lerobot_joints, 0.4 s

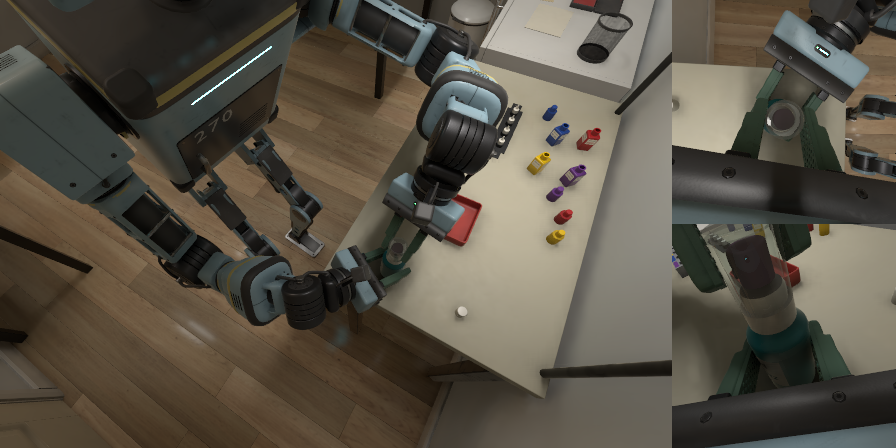R joints 42 3 -15 103 -120 68 -49, 520 5 841, 33 88 -34, 94 -35 0, 45. L joints 97 22 -63 95 84 -82 156, 518 -3 925, -1 -50 -87, -100 0 1, 32. Torso joints 389. Base. Camera 596 -216 1442, -33 31 -89, 76 65 -6
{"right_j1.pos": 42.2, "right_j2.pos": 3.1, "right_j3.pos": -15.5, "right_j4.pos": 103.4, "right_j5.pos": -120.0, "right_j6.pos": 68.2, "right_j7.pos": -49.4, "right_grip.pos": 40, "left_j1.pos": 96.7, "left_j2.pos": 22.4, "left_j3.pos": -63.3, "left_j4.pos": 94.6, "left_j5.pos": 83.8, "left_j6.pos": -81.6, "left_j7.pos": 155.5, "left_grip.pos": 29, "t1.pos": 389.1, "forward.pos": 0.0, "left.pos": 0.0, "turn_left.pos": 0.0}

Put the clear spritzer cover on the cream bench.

{"right_j1.pos": 41.8, "right_j2.pos": 3.2, "right_j3.pos": -15.7, "right_j4.pos": 102.8, "right_j5.pos": -120.4, "right_j6.pos": 67.9, "right_j7.pos": -50.2, "right_grip.pos": 31, "left_j1.pos": 98.2, "left_j2.pos": 22.1, "left_j3.pos": -62.4, "left_j4.pos": 94.8, "left_j5.pos": 84.8, "left_j6.pos": -83.0, "left_j7.pos": 156.4, "left_grip.pos": 22, "t1.pos": 388.8, "forward.pos": -0.1, "left.pos": 0.1, "turn_left.pos": 0.0}
